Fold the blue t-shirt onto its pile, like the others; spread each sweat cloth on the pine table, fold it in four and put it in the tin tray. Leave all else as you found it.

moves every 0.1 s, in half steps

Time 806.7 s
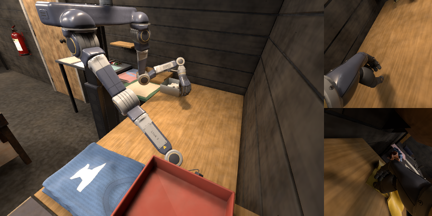C533 R514660304497598480485480403009t515535624i521559625m504559625r488560622l473562609e464582387 L543632506500600500460500592021t515471624i521435625m504435625r487434622l473432609e467607517

hold
R498502510
R502502519502498500500t501497500
R509502528
R513502535502496498500
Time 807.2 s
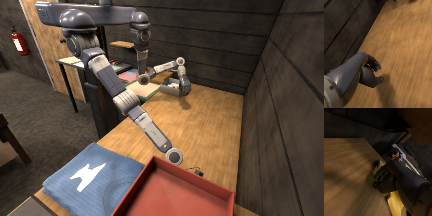C533 R515661307497598481486481403008t515536624i521559625m504559625r488560622l473562609e464584390 L543632506500600500460500592021t515471624i521435625m504435625r487434622l473432609e467607517

R516502544504496499500t501496501
R521502551504496499500
R523502558506494499500t500495501
R527502562506492501500e506510542
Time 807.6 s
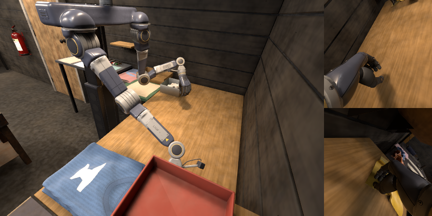C533 R519661316499599484489483402009t515536624i521559625m504559625r488560622l473562609e464587397 L543632506500600500460500592021t515471624i521435625m504435625r487434622l473432609e467607517

R526502566506490501500t500495501e504510544
R528502567504486501500t500496502e498514542
R525502568504484501500
R523502568506482499500
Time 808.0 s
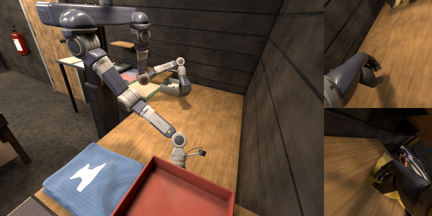C533 R526661329499599487498487401010t515534624i521559625m504559625r488560622l473562609e463591407 L543632506500600500460500592021t515471624i521435625m504435625r487434622l473432609e467608517

R521504569506482499500
R521504569504482501500
R519504569504482501500
R517504569504482501500
